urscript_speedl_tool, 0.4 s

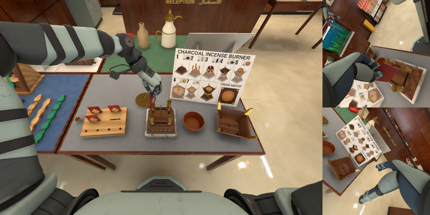R 472 238 178, 0 100 0, 0 0 100, 81, tips 13 -11 103, 20 89 104, 5 90 105, -9 34 55. L -35 395 340, 0 100 0, -92 0 39, 0, tips 12 -33 104, 19 -46 106, 4 -46 105, -8 -36 47. Base. Head 0 55. Camera 656, 0 82 57, 100 0 0

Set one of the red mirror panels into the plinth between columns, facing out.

speedl(in_tool([-0.002, 0.000, 0.001, 0.00, 0.00, 0.00]), a=5) # right
rq_move(0) # right
set_thumb([0.000, 0.000, 0.000]) # right
set_index([0.000, 0.000, 0.000]) # right
set_middle([0.000, 0.000, 0.000]) # right
set_ring([0.000, 0.000, 0.000]) # right
speedl(in_tool([-0.065, -0.194, -0.017, -0.01, 0.00, -0.83]), a=5) # left
rq_move(255) # left
set_thumb([0.000, 0.000, 0.000]) # left
set_index([0.000, 0.000, 0.000]) # left
set_middle([0.000, 0.000, 0.000]) # left
set_ring([0.000, 0.000, 0.000]) # left
set_base([0.000, 0.000, 0.000])
set_head([0.00, 0.00])
